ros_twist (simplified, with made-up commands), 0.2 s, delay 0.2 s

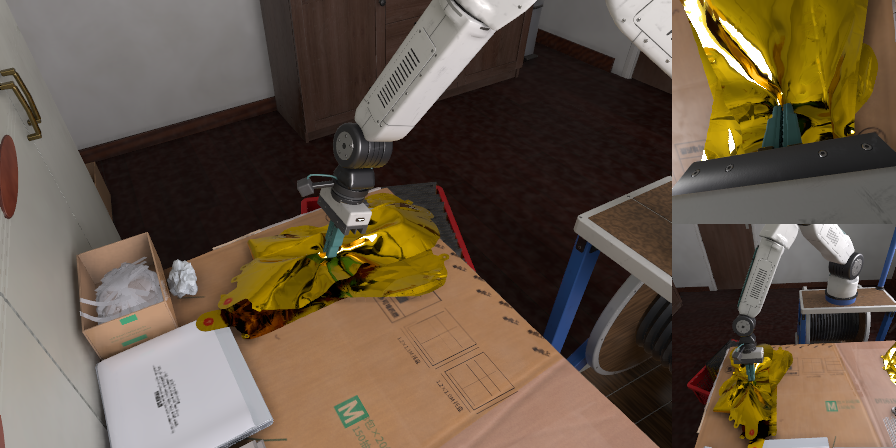R 721 -483 25, 36 1 -93, 3 -100 0, 2. Camera 975 162 688, -29 -70 -65, -90 44 -7

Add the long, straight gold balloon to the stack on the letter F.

twist: {linear: {x: 0.001, y: 0.001, z: -0.016}, angular: {x: 0.00, y: 0.00, z: 0.00}}
gripper: {position: 0.004}
